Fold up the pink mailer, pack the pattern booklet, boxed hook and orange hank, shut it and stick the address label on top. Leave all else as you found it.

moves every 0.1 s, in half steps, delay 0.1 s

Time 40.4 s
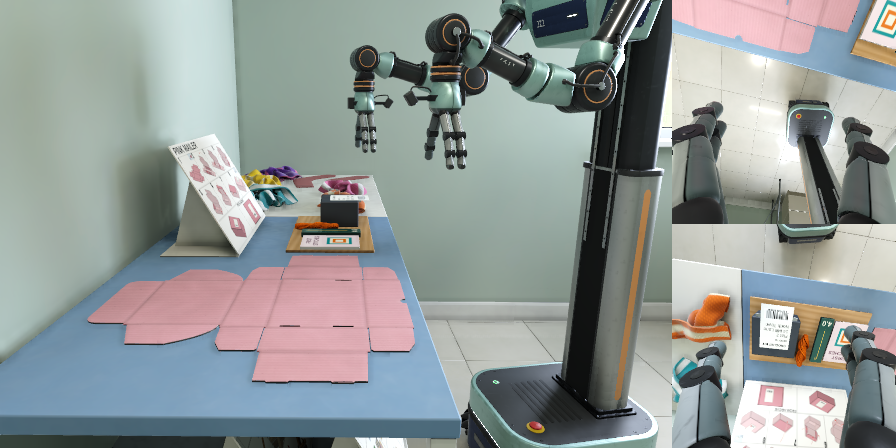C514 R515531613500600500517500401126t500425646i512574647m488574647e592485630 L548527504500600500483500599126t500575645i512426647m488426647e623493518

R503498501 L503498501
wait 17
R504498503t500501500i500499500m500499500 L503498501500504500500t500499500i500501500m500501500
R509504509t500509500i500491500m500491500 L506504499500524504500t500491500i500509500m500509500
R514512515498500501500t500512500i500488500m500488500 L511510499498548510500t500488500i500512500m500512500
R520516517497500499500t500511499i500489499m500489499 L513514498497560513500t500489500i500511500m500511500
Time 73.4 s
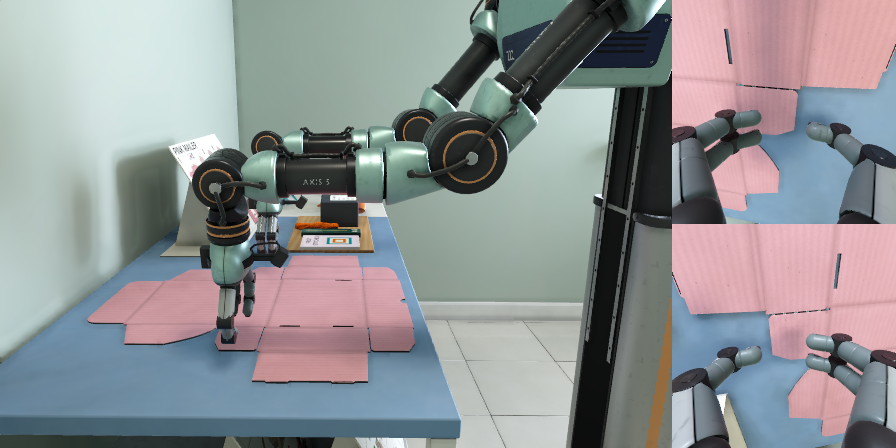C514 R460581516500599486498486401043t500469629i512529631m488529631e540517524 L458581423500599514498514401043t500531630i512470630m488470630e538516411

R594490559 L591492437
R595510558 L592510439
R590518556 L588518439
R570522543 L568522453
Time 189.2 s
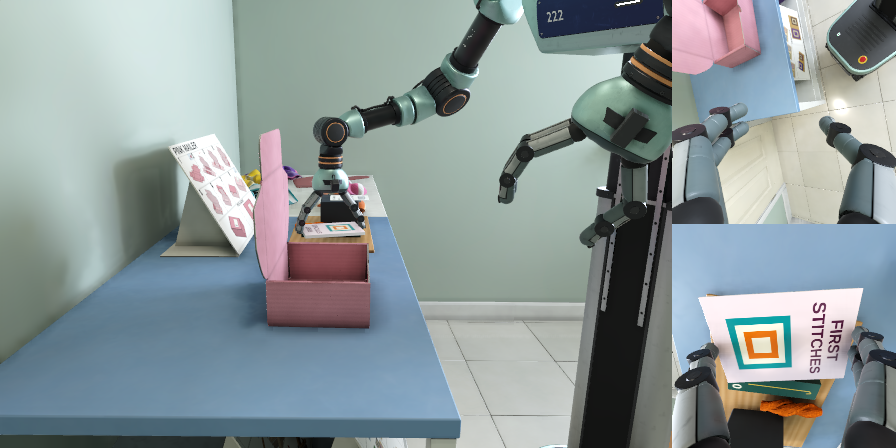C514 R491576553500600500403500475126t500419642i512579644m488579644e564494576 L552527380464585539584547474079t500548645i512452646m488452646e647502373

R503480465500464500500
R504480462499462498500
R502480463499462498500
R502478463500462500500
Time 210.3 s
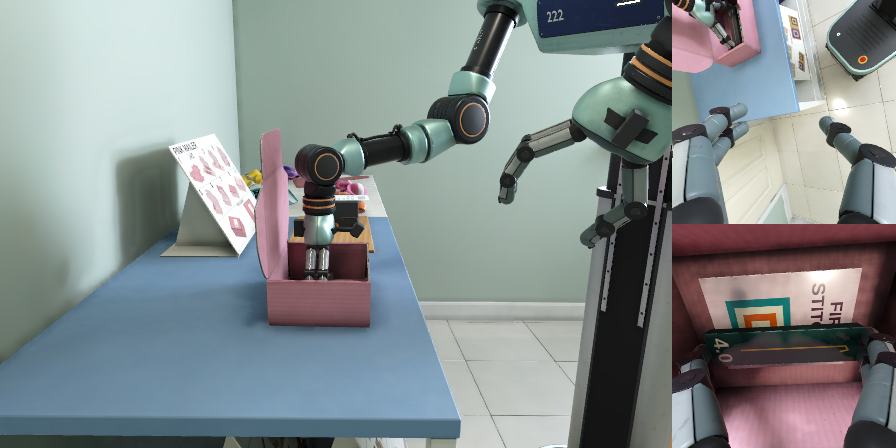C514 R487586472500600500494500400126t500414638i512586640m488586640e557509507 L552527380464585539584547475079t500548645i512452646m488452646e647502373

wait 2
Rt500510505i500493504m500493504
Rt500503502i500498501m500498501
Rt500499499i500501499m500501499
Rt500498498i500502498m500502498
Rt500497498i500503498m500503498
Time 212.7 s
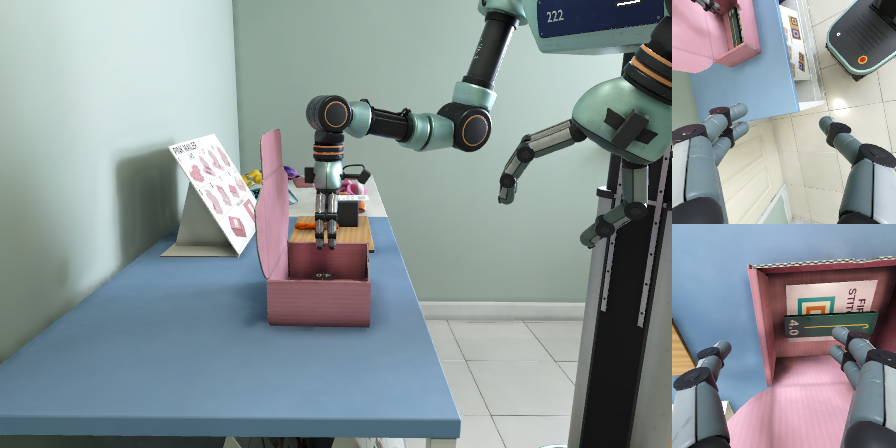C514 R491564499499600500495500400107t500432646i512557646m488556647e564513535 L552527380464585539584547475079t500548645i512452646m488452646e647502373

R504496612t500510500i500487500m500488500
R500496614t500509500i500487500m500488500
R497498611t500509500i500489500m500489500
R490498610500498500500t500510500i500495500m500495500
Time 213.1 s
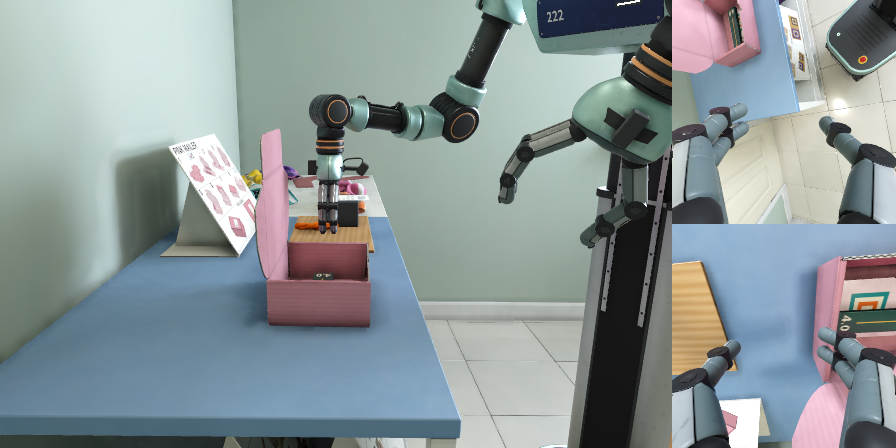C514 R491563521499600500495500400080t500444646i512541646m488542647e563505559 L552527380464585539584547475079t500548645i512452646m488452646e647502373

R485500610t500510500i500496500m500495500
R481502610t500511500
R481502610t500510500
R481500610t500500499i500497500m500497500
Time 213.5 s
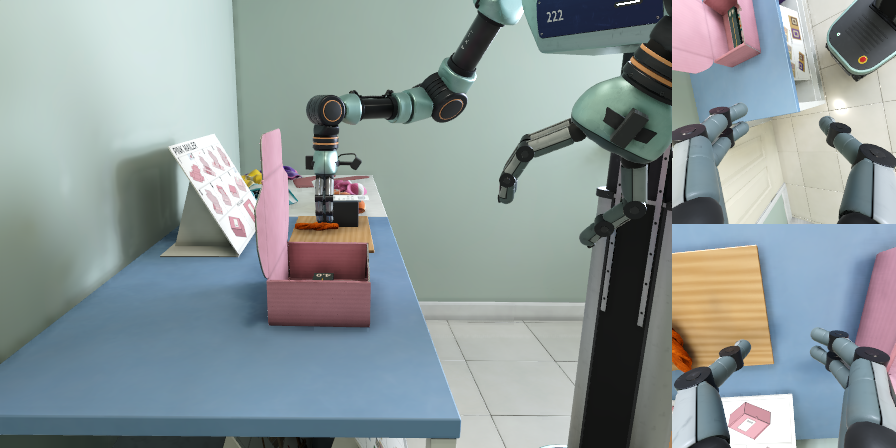C514 R488564541500600500495500400064t500455646i512537646m488537647e561496572 L552527380464585539584547474079t500548645i512452646m488452646e647502373

R482500612t500504499i500494499m500494499
R481500610t500502500i500499500m500499500
R480502608t500508500i500497500m500497500
R481502610t500502500i500503500m500503500
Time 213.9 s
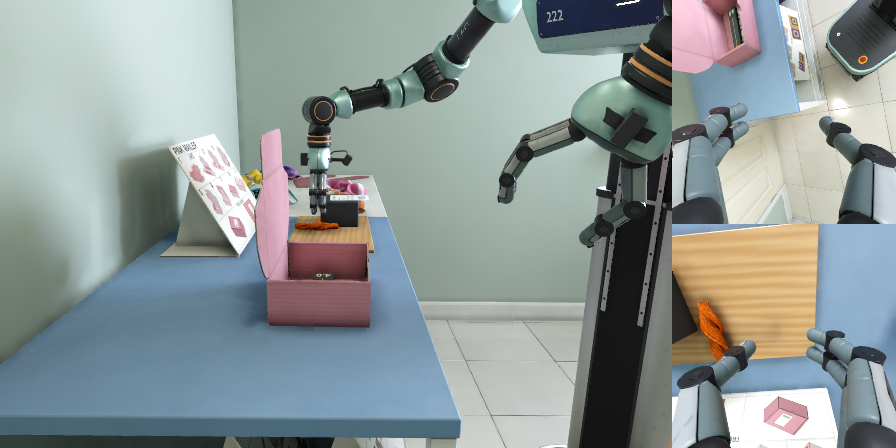C514 R483564566500600500495500400055t500461645i512533646m488533646e558482584 L552527380464585539584547474079t500548645i512452646m488452646e647502373

R481500610i500503500m500503500
R481500605
R482500603
R490500565
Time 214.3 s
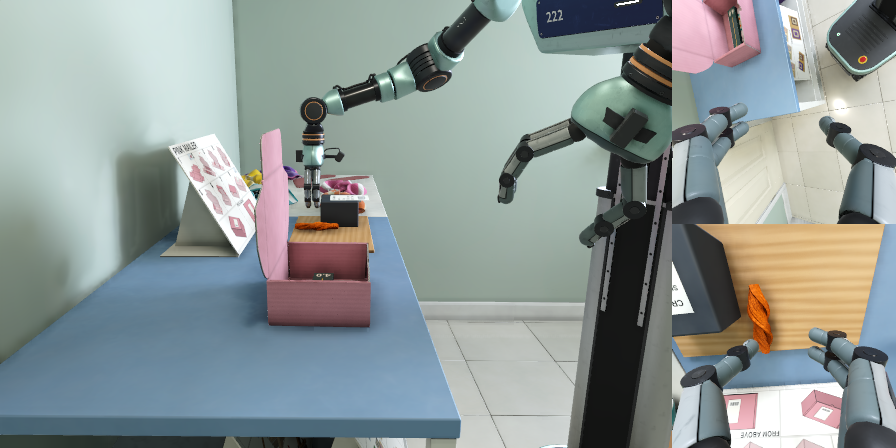C514 R479565589500600499495499400056t500463645i512535646m488535646e553479585 L552527380464585539584547474079t500548645i512452646m488452646e647502373

R498498523
R501498502
hold
hold
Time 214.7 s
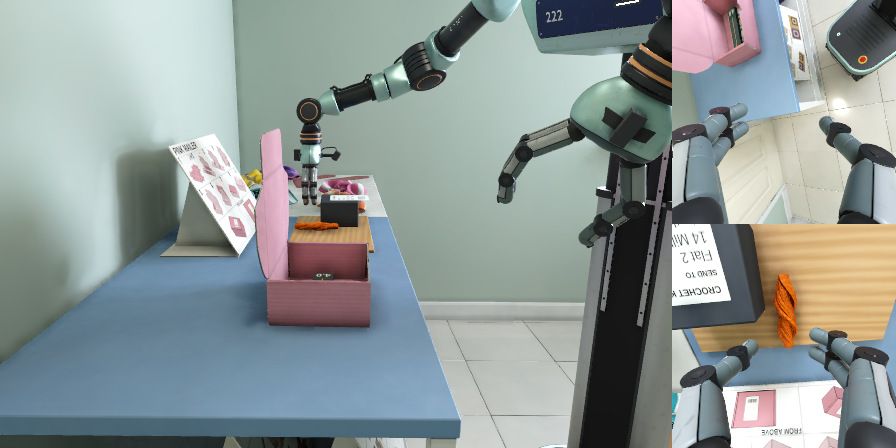C514 R478565595500600500495500400056t500463645i512536646m488536646e552479584 L552527380464585539584547474079t500548645i512452646m488452646e647502373

hold
hold
R504498498
R504496496
hold
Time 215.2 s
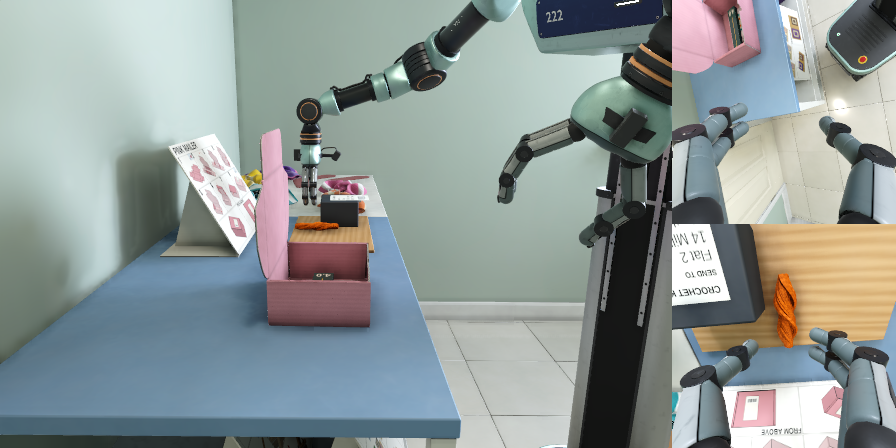C514 R478565595500600500495500400056t500463645i512536646m488536646e552479584 L552527380464585539584547474079t500548645i512452646m488452646e647502373

hold
hold
R504526500500498500500
R506552499500496500500
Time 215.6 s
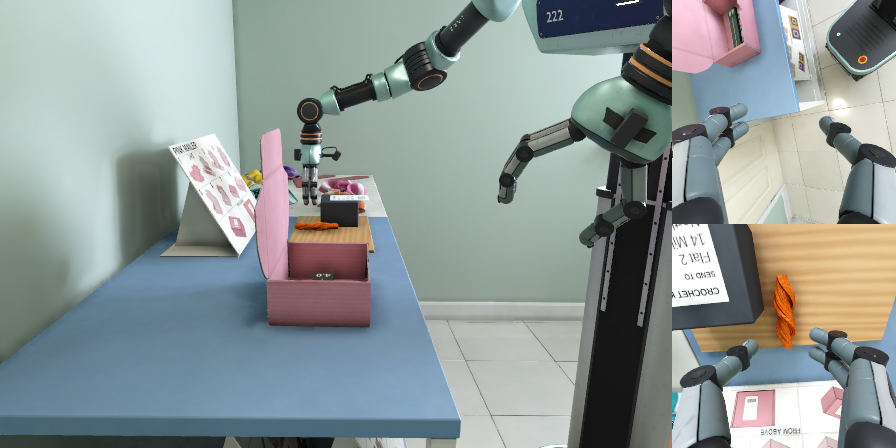C514 R478565594500600500496500400056t500463645i512536646m488536646e552480583 L552527380464585539584547474079t500548645i512452646m488452646e647502373

R507564496
R503554501
R503550501
R502544499
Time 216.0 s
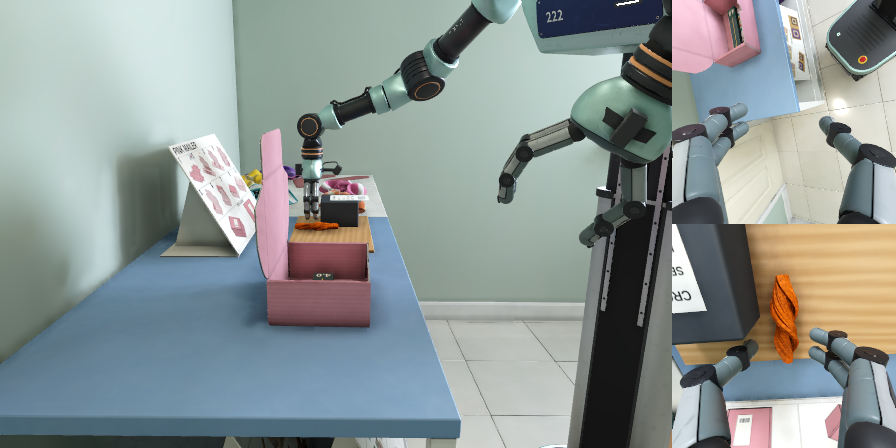C514 R479578594500600499497499400056t500463645i512536646m488536646e548486575 L552527380464585539584547474079t500548645i512452646m488452646e647502373

R504536498
R502524499
R503510501
hold
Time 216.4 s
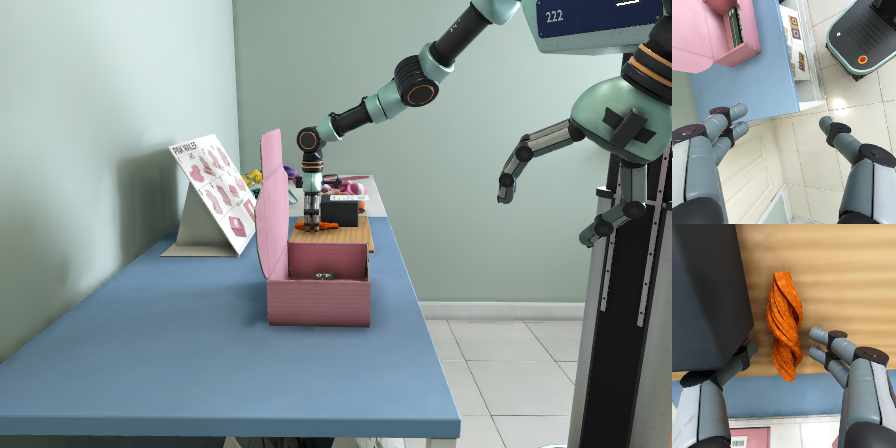C514 R479584594500600500497500400056t500463645i512536646m488536646e545488570 L552527380464585539584547474079t500548645i512452646m488452646e647502373

hold
Rt500504500i500496500m500496500
R502498499t500505500i500495500m500495500
Rt500505500m500495500
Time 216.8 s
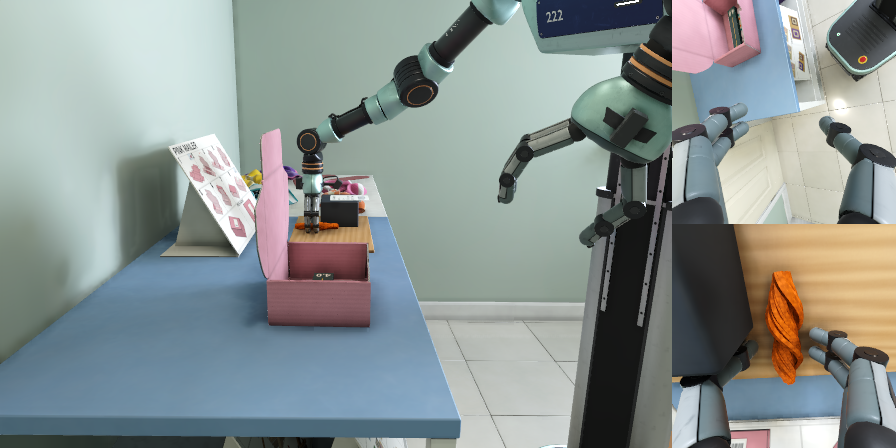C514 R479585594500600500497500400055t500463645i512535646m488535646e545488570 L552527380464585539584547474079t500548645i512452646m488452646e647502373

Rt500505500i500496500m500495500
Rt500505500i500496500m500495500
Rt500505500i500496500m500495500
Rt500505500i500496500m500495500
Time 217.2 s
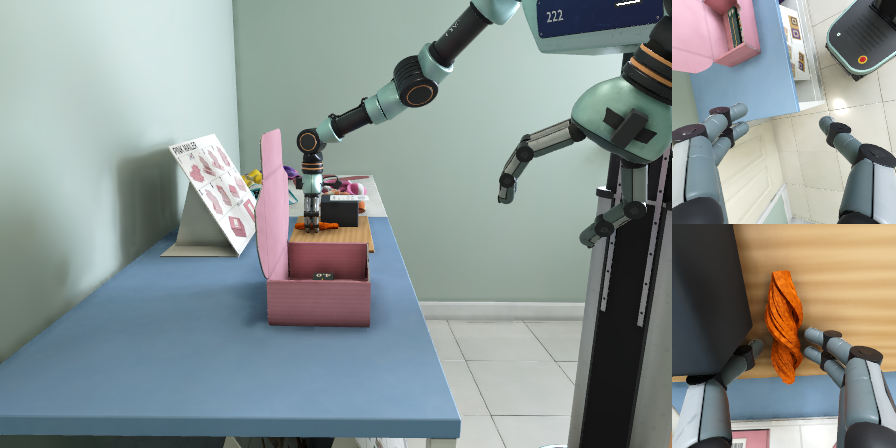C514 R479585594500600500497500400042t500471645i512529646m488529647e544488570 L552527380464585539584547474079t500548645i512452646m488452646e647502373

Rt500505500i500496500m500495500
Rt500505500i500496500m500495500
Rt500499500i500501500m500495500
Rt500504499i500497500m500496499
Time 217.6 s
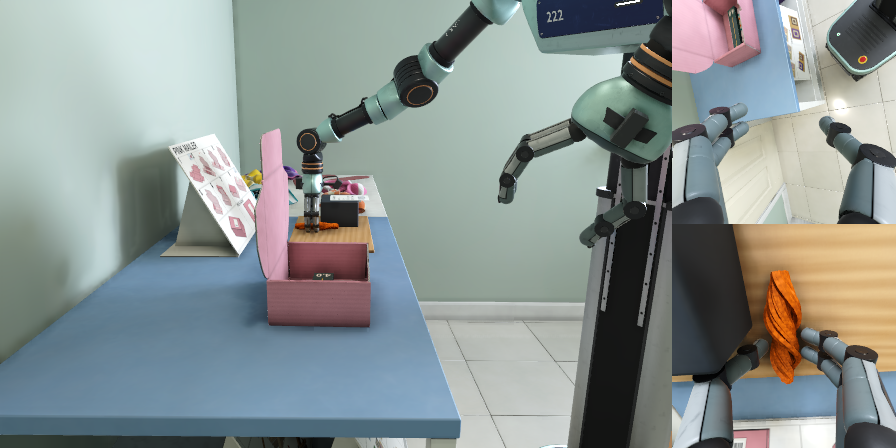C514 R479585594500600500497500400036t500474646i512527647m488527647e544488570 L552527380464585539584547474079t500548645i512452646m488452646e647502373

Rt500510497i500493498m500493498
Rt500515495i500490497m500490497
hold
Rt500513496i500490498m500489497
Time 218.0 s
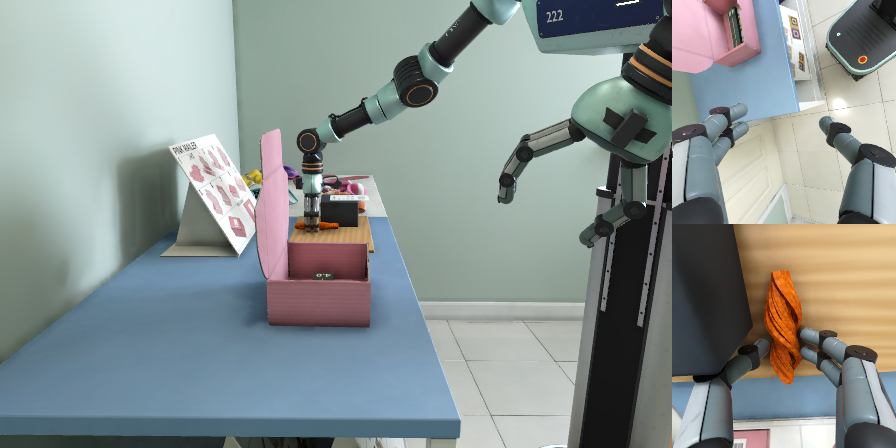C514 R479585594500600500497500400033t500476645i512526646m488526647e544488570 L552527380464585539584547474079t500548645i512452646m488452646e647502373

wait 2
R503482501
R503462501
R501442502
R504430498
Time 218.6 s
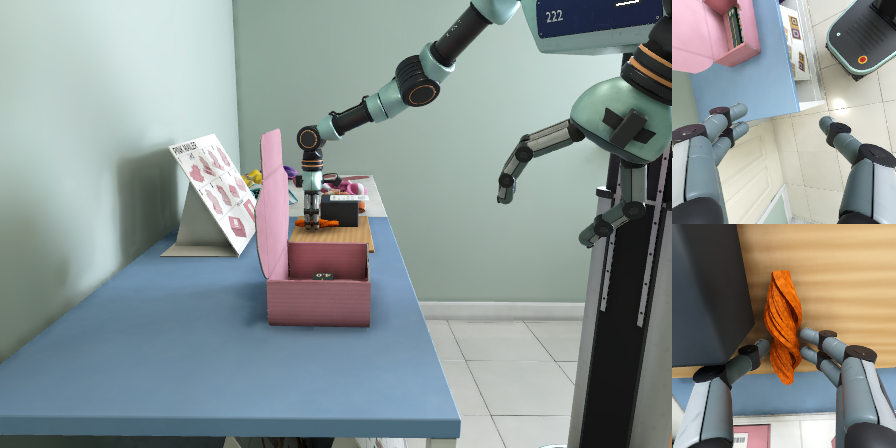C514 R479581594500600500497500400033t500476645i512526646m488526646e549486575 L552527380464585539584547474079t500548645i512452646m488452646e647502373

R505434484500506500500
R509448469500516500500
R514464446499526498500
R516480434497534499500
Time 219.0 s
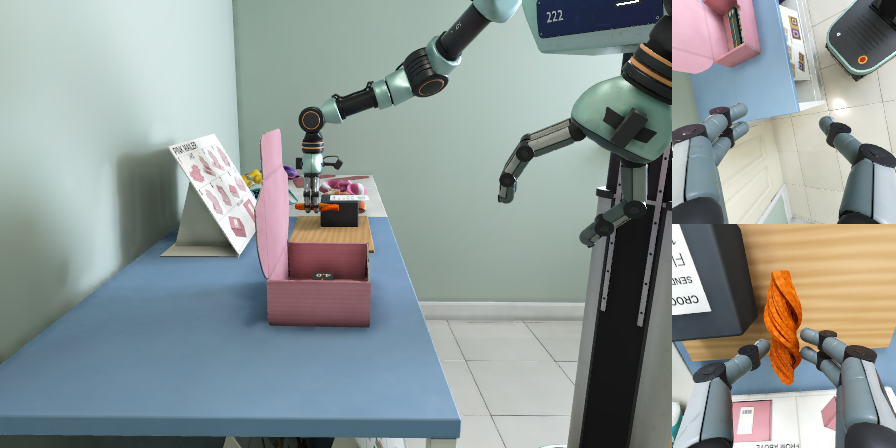C514 R479569590500600501490501401033t500476645i512526646m488526646e554481584 L552527380464585539584547474079t500548645i512452646m488452646e647502373

R519490426498538501500
R518490424500538500500
R518490424500538500500
R517490427500538500500
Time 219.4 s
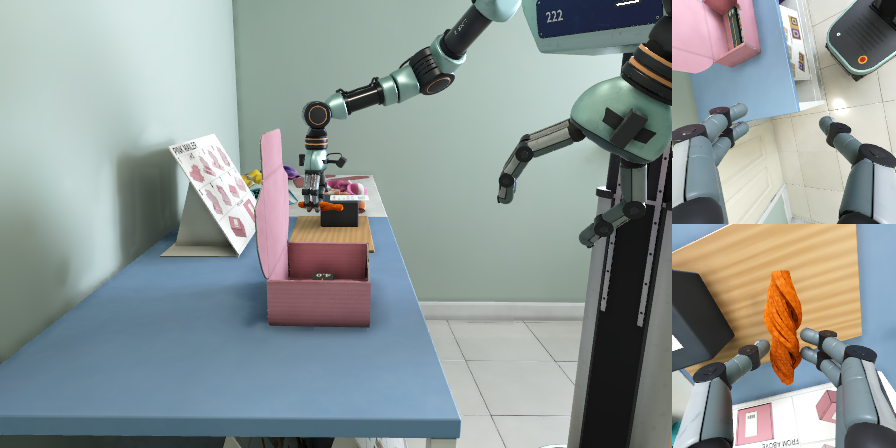C514 R482567577500600500468500405033t500476645i512526646m488526646e557481585 L552527380464585539584547474079t500548645i512452646m488452646e647502373

R518490424497540499500
R518490424497538499500
R518490424500538500500
R517490427500538500500
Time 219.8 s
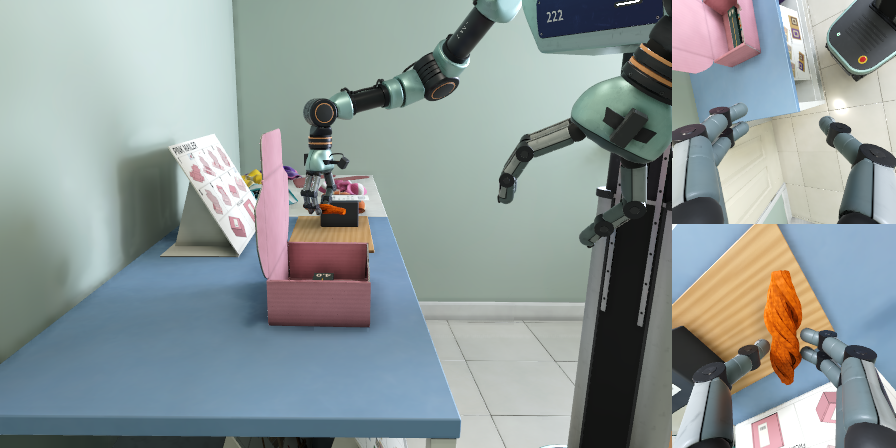C514 R486565560500600500441500419033t500476645i512526646m488526646e560487581 L552527380464585539584547474079t500548645i512452646m488452646e647502373

R518490424500538500500
R518490424498538501500
R518490424498538501500
R517492427499538498500
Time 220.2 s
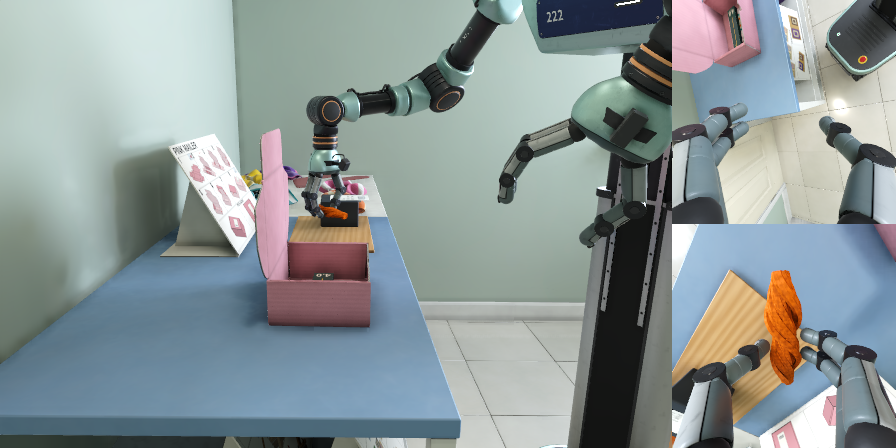C514 R489563544499600500421499438033t500476645i512526646m488526646e562495575 L552527380464585539584547474079t500548645i512452646m488452646e647502373

R516492425499538498500
R512492420500538500500
R509494415500538500500
R504496409500538500500
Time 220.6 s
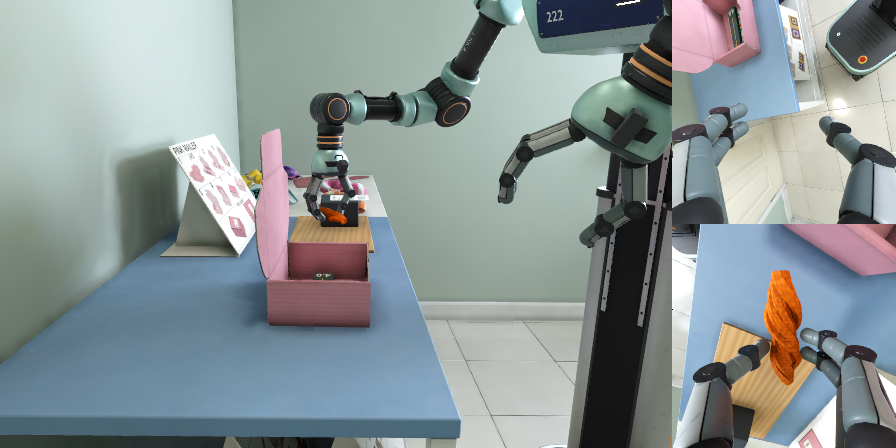C514 R492562530500600500409500459033t500476645i512526646m488526646e563502566 L552527380464585539584547474079t500548645i512452646m488452646e647502373

R502496405500538500500
R501496403500536500500
R498498405500532500500
R494498402500528500500
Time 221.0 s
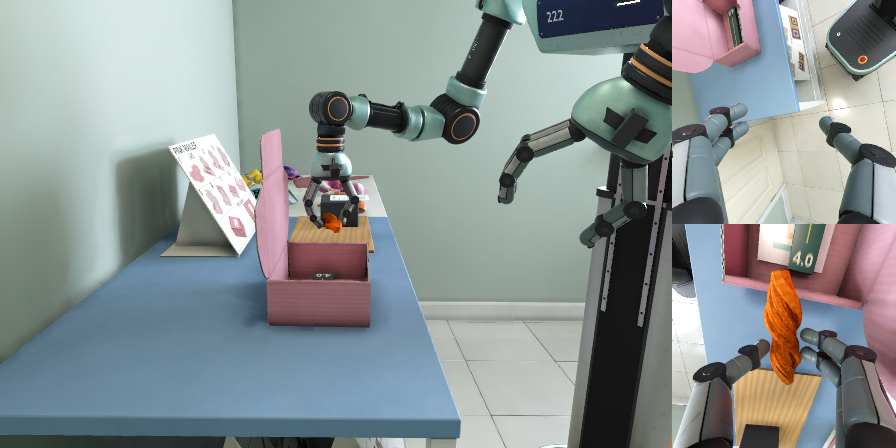C514 R492562509500600500401500487033t500476645i512526646m488526646e563512540 L552527380464585539584547474079t500548645i512452646m488452646e647502373

R491500395500522500500
R487500393501516502500
R483502390501510502500
R483502397500508500500
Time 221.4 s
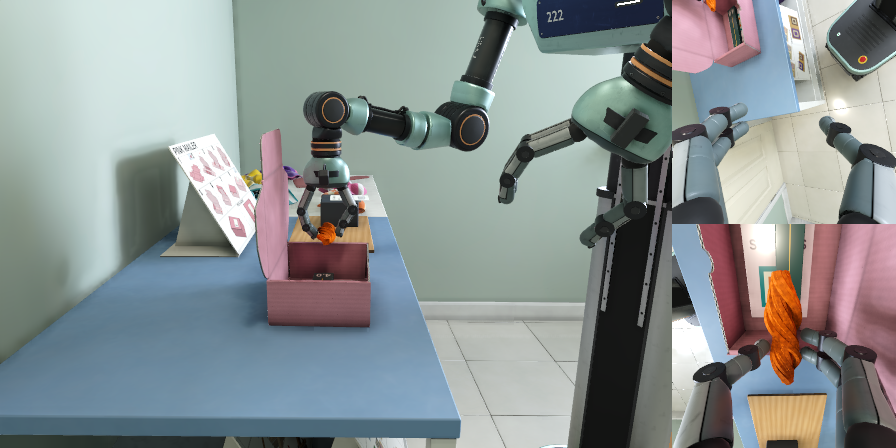C514 R489562487500600500400500502033t500476645i512526646m488526646e561512517 L552527380464585539584547474079t500548645i512452646m488452646e647502373

R490500434
R497498475
hold
hold
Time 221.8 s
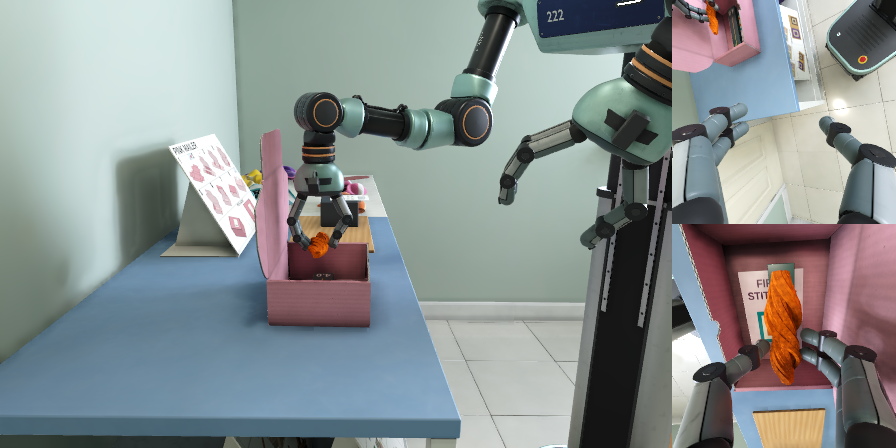C514 R487563475500600500400500505033t500476645i512526646m488526646e559510509 L552528379464585540584547475079t500548645i512452646m488452646e647502373

hold
hold
hold
R500500504
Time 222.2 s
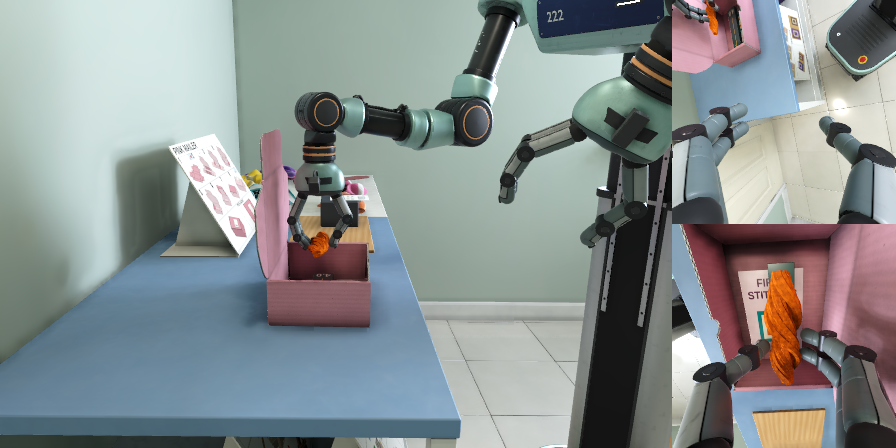C514 R487563475500600500400500505033t500476645i512526646m488526646e559510509 L552527380464585539584547474079t500548645i512452646m488452646e647502373

hold
hold
hold
hold
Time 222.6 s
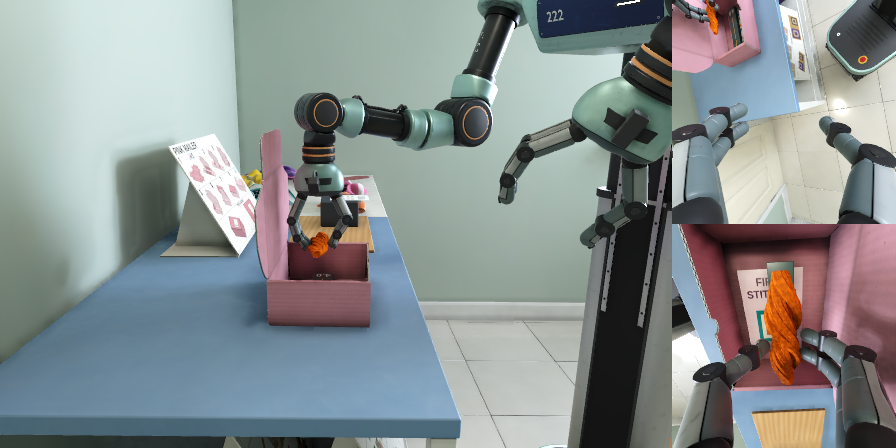C514 R487563476500600500400500505033t500476645i512526646m488526646e559510510 L552527380464585539584547475079t500548645i512452646m488452646e647502373

R501532502
R503564501500498500500
R504576503
R501562502
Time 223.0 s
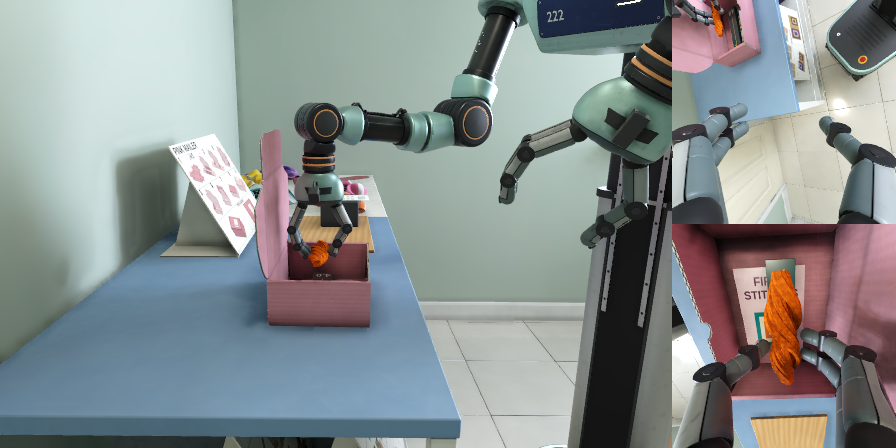C514 R487571476501600500400501504033t500476645i512526646m488526646e559510510 L552527380464585539584547475079t500548645i512452646m488452646e647502373

R501546502
R501530502
R502516504
hold
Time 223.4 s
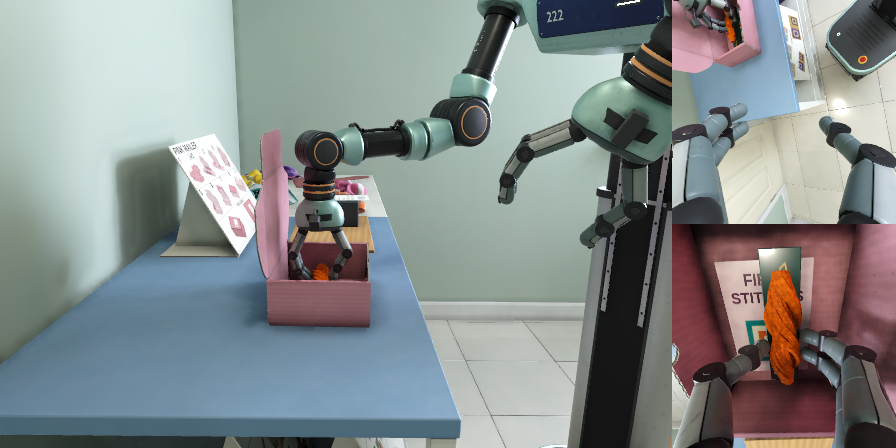C514 R487580476501600500400501504033t500476645i512526646m488526646e558510510 L552527380464585539584547475079t500548645i512452646m488452646e647502373

hold
R503498501
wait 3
R502498499
hold
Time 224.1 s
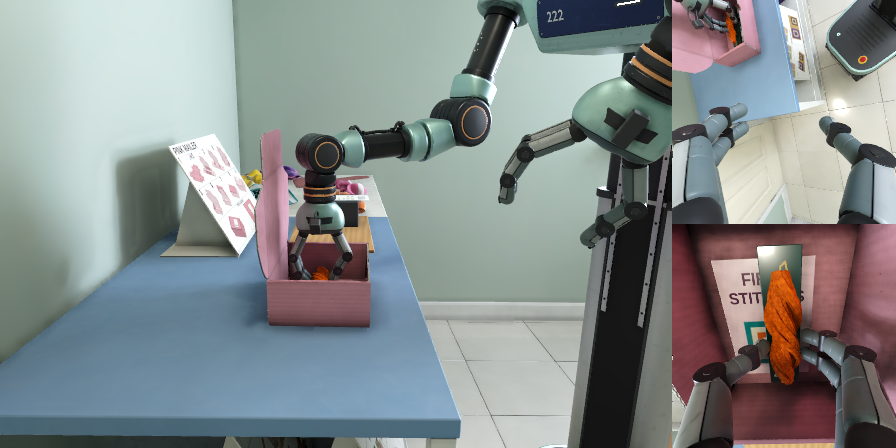C514 R487581476500600500400500504033t500476645i512526646m488526646e558510510 L552527380464585539584547475079t500548645i512452646m488452646e647502373

hold
R501498502
hold
Rt500506499i500494499m500494499
Rt500501500i500499500m500499500
Rt500499500i500502500m500502500
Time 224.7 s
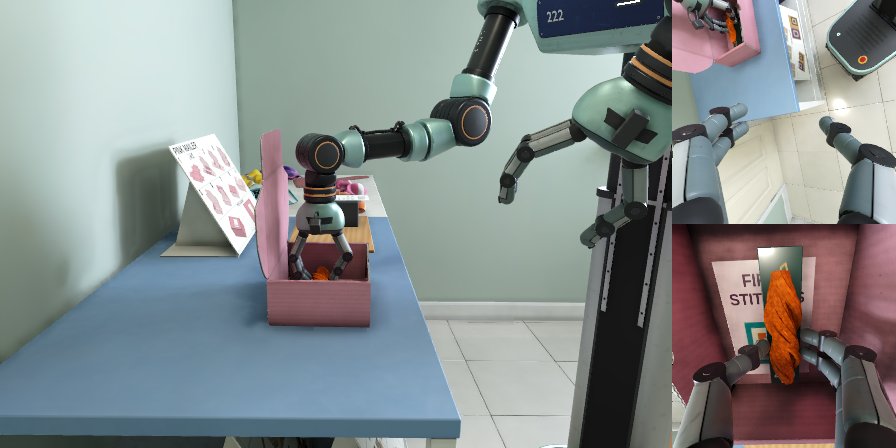C514 R487581476500600500400500504034t500475646i512526647m488526647e558510510 L552527380464585539584547475079t500548645i512452646m488452646e647502373

Rt500498500i500503500m500503500
Rt500497500i500504500m500504500
Rt500493500i500506500m500506500
Ri500504500m500504500
Rt500495500
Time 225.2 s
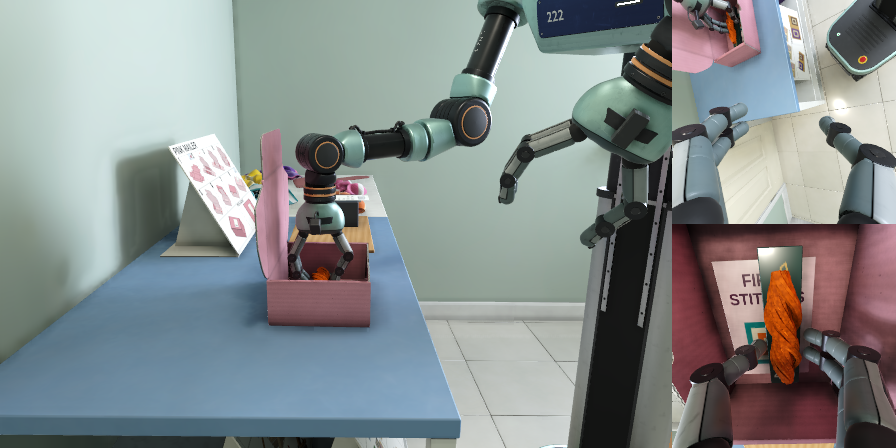C514 R487581476500600500400500504045t500469646i512531647m488532647e558510510 L552527380464585539584547475079t500548645i512452646m488452646e647502373

hold
hold
R503484501498500501500
R505458502
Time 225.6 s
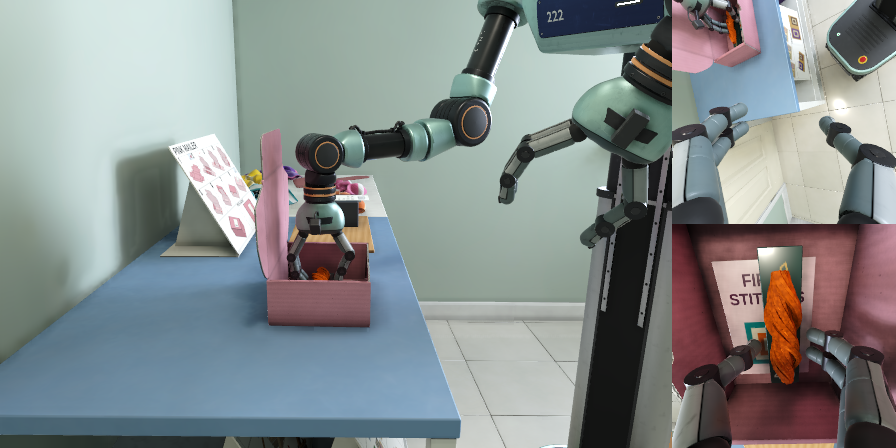C514 R487581476500600500400500504049t500466646i512532647m488533647e558510510 L552527380464585539584547475079t500548645i512452646m488452646e647502373

R512432501494500501500t500505500i500495500m500495500
R520416499485500501500
R528414502477500503500t500505500i500495500m500495500
R530416507470498506500t500505500i500495500m500495500
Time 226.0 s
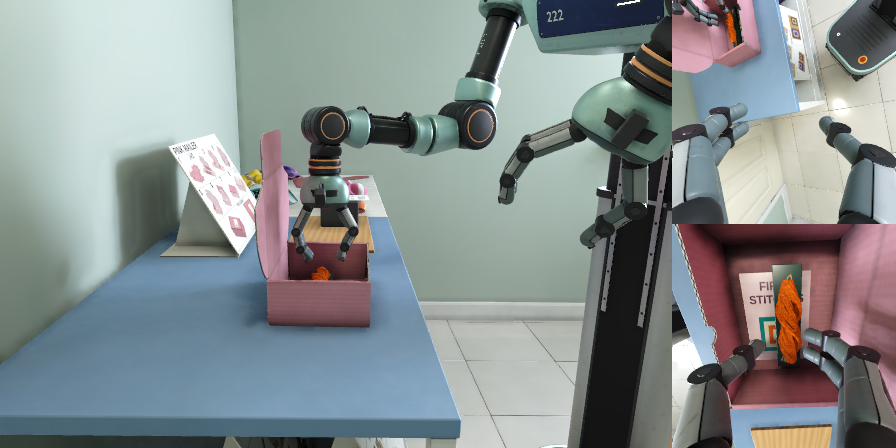C514 R491564475499600490400499504040t500471646i512528647m488528647e564513514 L552527379464585540584547475079t500548645i512452646m488452646e647502373

R534422514462498510500t500505500i500495500m500495500
R535432521457498512500t500509498i500494499m500493499
R536436527453496514500t500502500i500498500m500498500
R536438527453496514500t500509497i500493498m500493498
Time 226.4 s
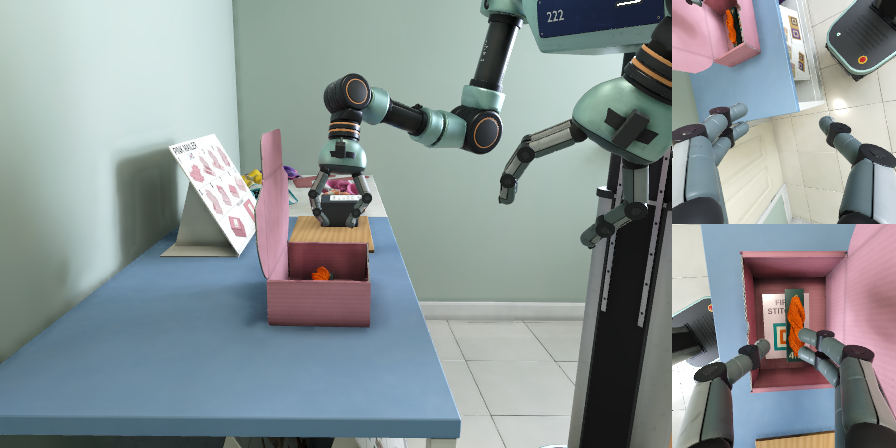C514 R497550478490592463400491503027t500478645i512523646m488522646e572514535 L552527380464585540584547475079t500548645i512452646m488452646e647502373

R530450521461496512500t500498500i500501500m500501500
R516474510479498506500t500497501i500501501
R505492502i500503501
hold
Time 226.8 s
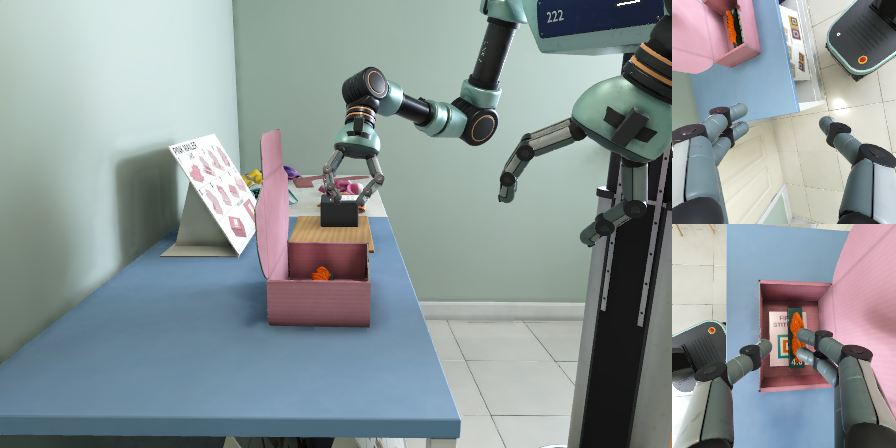C514 R501543480486584448401486504029t500477645i512523647m488522646e575511552 L552527380464585539584547474079t500548645i512452646m488452646e647502373

hold
hold
hold
R503498505
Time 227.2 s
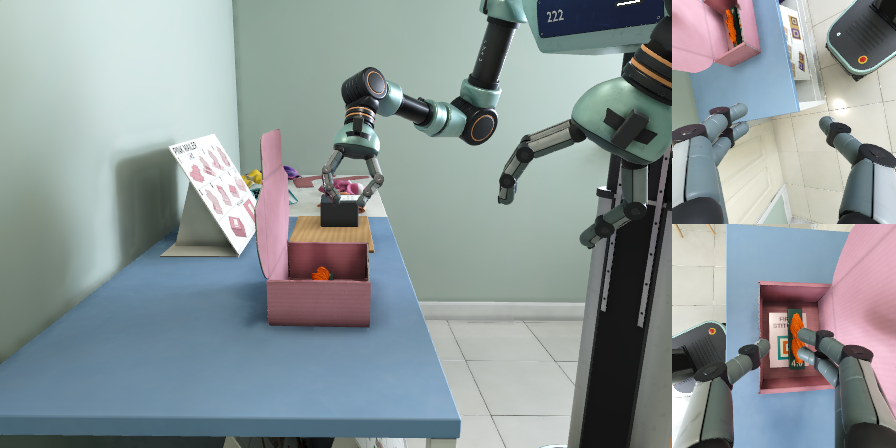C514 R501543480486584448401486504030t500476645i512523647m488523646e575511552 L552527380464585539584547475079t500548645i512452646m488452646e647502373

hold
hold
hold
B500501497
B501502486
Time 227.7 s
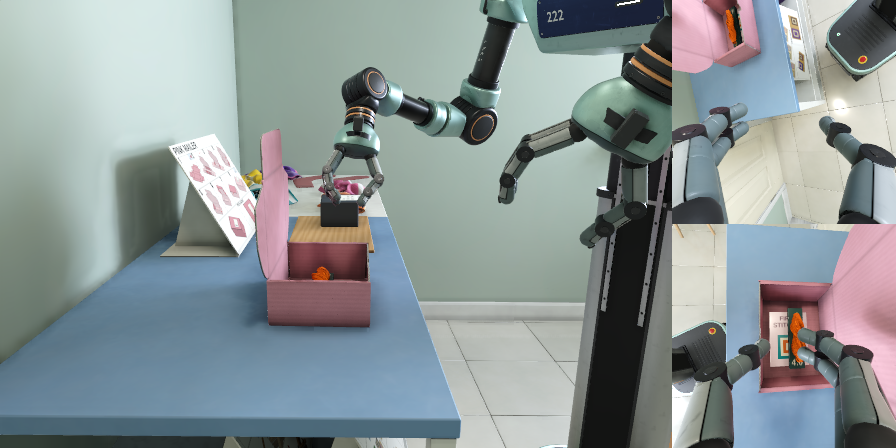C514 R501543480486584448401486504030t500476645i512523647m488523646e575511553 L552527380464585539584547474079t500548645i512452646m488452646e647502373

B503505471
B505507455
B507509443
B509510432
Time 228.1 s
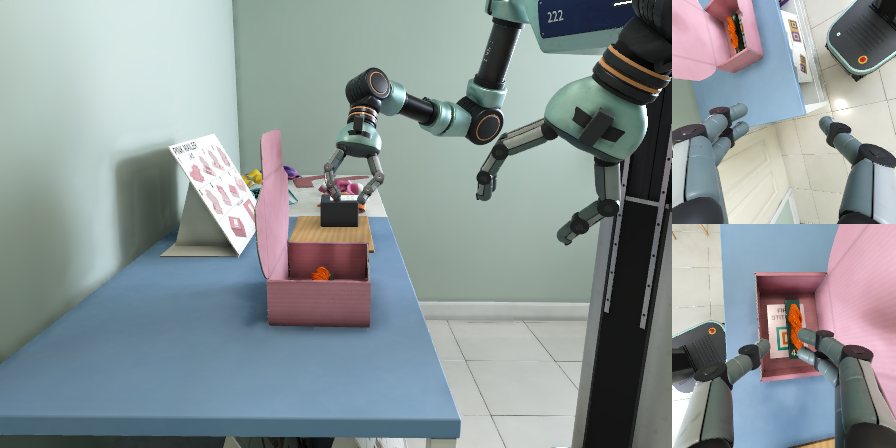C514 R501543489481584449402486513030t500476645i512523647m488523646e583511555 L543527385468585543582547467079t500548645i512452646m488452646e634502368

B509512426
B509512425
B509512424
B508510429
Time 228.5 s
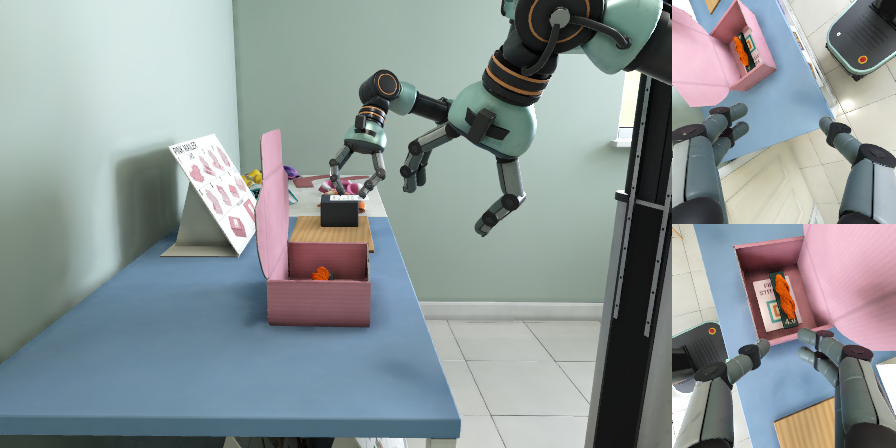C514 R505543509471584454407486533030t500476645i512523647m488523646e599511557 L523527398478585548573547451079t500548645i512452646m488452646e609502363

B507509439
B505507452
B504505466
B502503482
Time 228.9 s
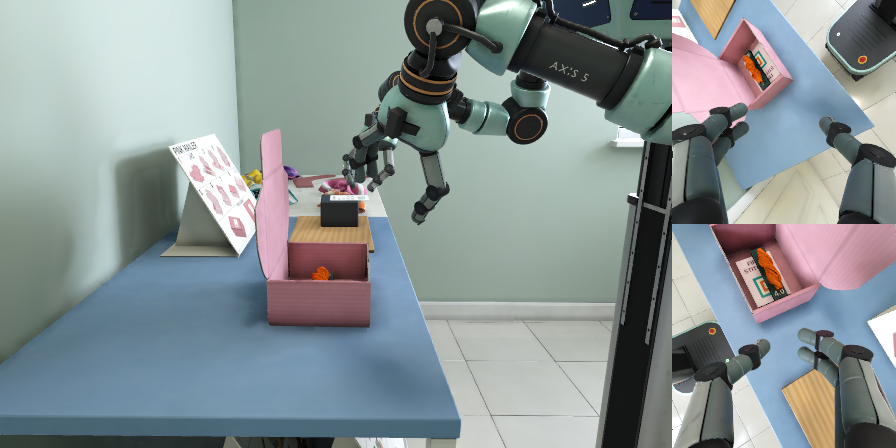C514 R510543524464584459413486548030t500476645i512523647m488523646e610511556 L511527412486585551564547439079t500548645i512452646m488452646e591502363

hold
hold
hold
hold
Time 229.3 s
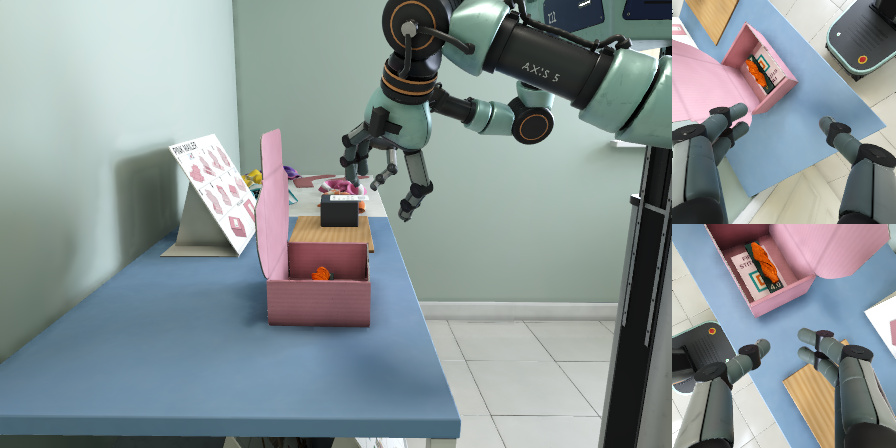C514 R511543526463584460414486550030t500476645i512523647m488523646e610511556 L509527414487585552563547438079t500548645i512452646m488452646e590502363

hold
hold
Lt500505501i500495501m500496501
Lt500514503i500487502m500487502
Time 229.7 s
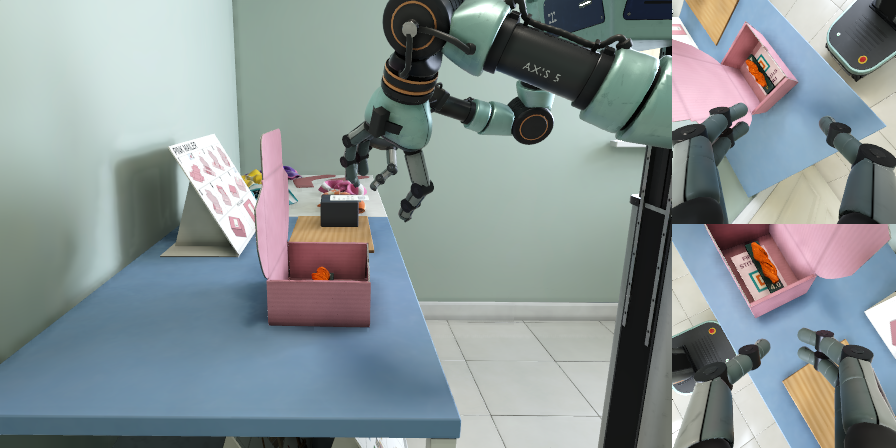C514 R511543526463584460414486550030t500476645i512523647m488523646e610511556 L509527414487585551563547438079t500549645i512452647m488452646e590502363

Lt500518502i500479501m500479501
Lt500519499i500480499m500480499
Li500487498m500487498
Lt500508498
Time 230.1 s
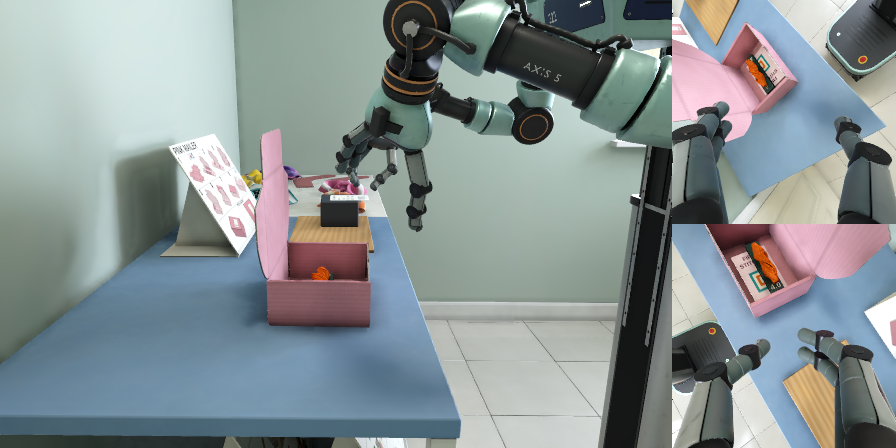C514 R511543526463584460414486550030t500476645i512523647m488523646e610511556 L509527414487585552563547438122t500569647i512430647m488430647e590502363

hold
Lm500499500
R497494499498498501500 L496498502499498498500t500494500i500505500m500505500
R476480492489492501500 L475498508502490490500t500487500i500512500m500512500
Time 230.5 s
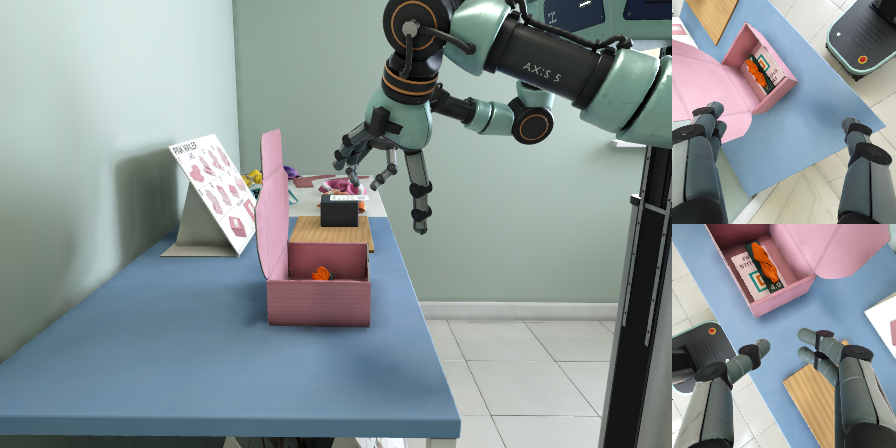C514 R511543526463584460414486549030t500476645i512523647m488523646e610511556 L509527413487585551563547438126t500573646i512428647m488427647e590502364

R453466485480484501500 L450500516502480481500t500488500i500512500m500512500
R437458482477480498500 L436500520502476477500t500491500i500511500m500511500
R437458480475480499500 L435500521501474475500t500494500i500511500m500511500
R438456479475480499500 L436498520501474475500t500495500i500511500m500511500
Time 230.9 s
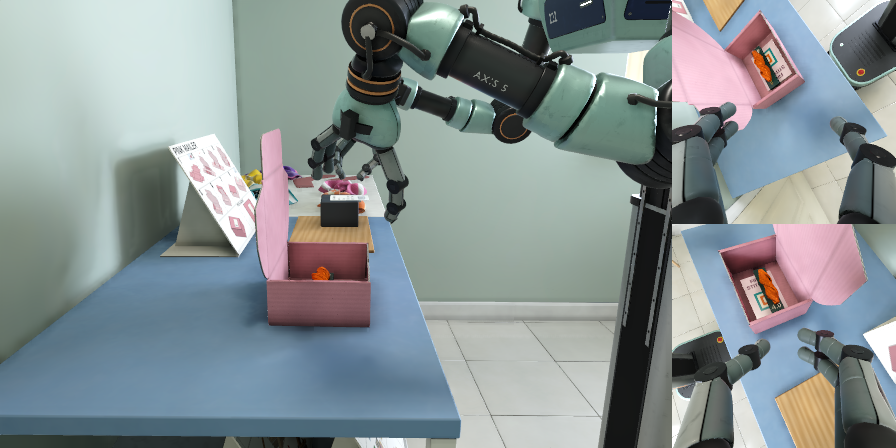C514 R499535522470577443408493540030t500476646i512523647m488523646e595510556 L497528417492586551578537450099t500559646i512443647m488443647e576506378

R445456478476482501500 L443498519502476477500t500495500i500511500m500511500
R445454478476482501500 L443496519502476477500t500494500i500511500m500511500
R443456479476480501500 L440498519502474477500t500492500i500511500m500512500
R439458481475480499500 L438498519502474477500t500491500i500512500m500512500
